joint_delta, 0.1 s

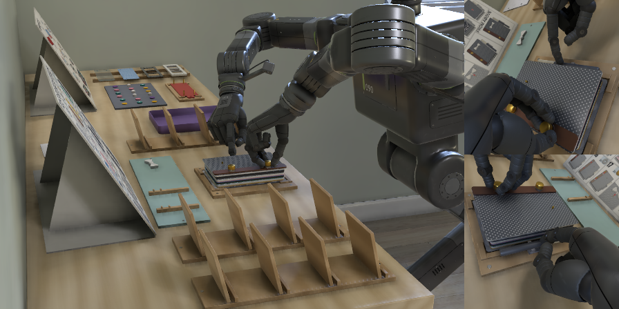R joints 90 67 -93 128 -93 42 -161, 380 -130 16, -21 24 -95, 70 72 2, 0, tips 32 78 94, 29 111 121, 5 40 64, -10 37 59, -22 38 55. L joints 122 34 -116 137 55 -54 78, 371 34 49, 0 1 -100, -78 63 1, 7, tips 17 -35 124, 24 -55 125, 6 -57 125, -10 -41 57, -21 -40 52. Torso joints 192. Base. Camera 825 1296 531, -27 -90 -33, -96 29 0

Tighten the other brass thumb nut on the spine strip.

R503498500500501510503500t500500500i498493502m500500500r500500501l500500500 L546530440463604682231493t500485495i498505498m499507497r499499499l500500500 T498 B500500500
